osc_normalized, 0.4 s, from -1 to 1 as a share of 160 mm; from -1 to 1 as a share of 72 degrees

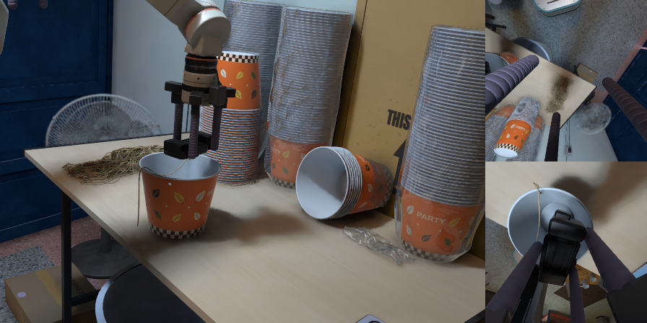R 543 -443 191, 0 0 -100, 61 -79 0, 75. L 568 -38 438, 0 0 -100, 0 100 0, 116. Camera -442 -654 502, 94 10 -31, 14 -98 10

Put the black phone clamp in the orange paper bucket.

[0.004, 0.017, -0.286, 0.001, 0.001, -0.014, 0.00, 0.000, -0.001, 0.000, 0.000, 0.000, 0.000, -1.00]
